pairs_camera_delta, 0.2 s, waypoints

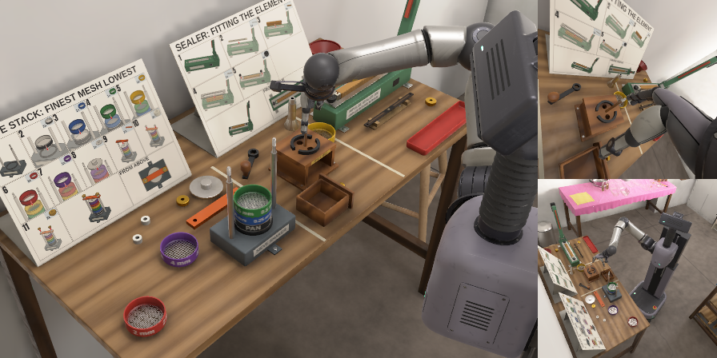R 82 -138 1452, -12 75 65, 15 -64 75, 81, tips 12 -11 103, 20 90 104, 5 90 105, -9 34 55. Base. Camera 1054, 1 -76 -65

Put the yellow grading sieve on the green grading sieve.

position x=+17 y=-33 z=+69 rotation rx=+0.5 ry=-8.4 rz=-12.2 thumb thumb_x=+0 thumb_y=+1 thumb_z=+0 index index_x=+0 index_y=+0 index_z=+0 middle middle_x=+0 middle_y=+0 middle_z=+0 ring ring_x=+0 ring_y=+0 ring_z=+0 | base forward=+0 left=+0 turn_left=+0.0
